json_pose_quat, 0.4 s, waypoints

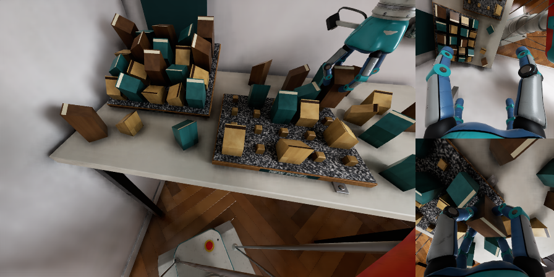R 328 -467 105, 1 0 -100, -53 -85 -1, 37, tips 0 -26 122, 25 0 122, 0 25 122, -25 0 122. L 448 14 515, 0 0 -100, -89 -45 0, 126, tips 0 73 123, 73 0 123, 0 -73 123, -73 0 123. Base. Head -23 50. Camera 147 -30 282, 59 -25 -77, -39 -92 0
{"right": {"position": [0.328, -0.467, 0.105], "rotation": [0.003, -0.961, 0.277, -0.005], "gripper": 0.037, "thumb": [0.000, -0.026, 0.122], "index": [0.025, 0.000, 0.122], "middle": [0.000, 0.025, 0.122], "ring": [-0.025, 0.000, 0.122]}, "left": {"position": [0.448, 0.014, 0.515], "rotation": [0.000, 0.852, -0.524, 0.001], "gripper": 0.126, "thumb": [0.000, 0.073, 0.123], "index": [0.073, 0.000, 0.123], "middle": [0.000, -0.073, 0.123], "ring": [-0.073, 0.000, 0.123]}, "base": [0.000, 0.000, 0.000], "head": [-0.397, 0.871]}

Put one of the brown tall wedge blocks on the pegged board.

{"right": {"position": [0.328, -0.466, 0.086], "rotation": [0.006, -0.962, 0.274, -0.006], "gripper": 0.022, "thumb": [0.000, -0.002, 0.109], "index": [-0.009, 0.000, 0.101], "middle": [0.000, -0.010, 0.100], "ring": [0.009, 0.000, 0.101]}, "left": {"rotation": [0.000, 0.852, -0.523, 0.000]}, "head": [-0.396, 0.870]}
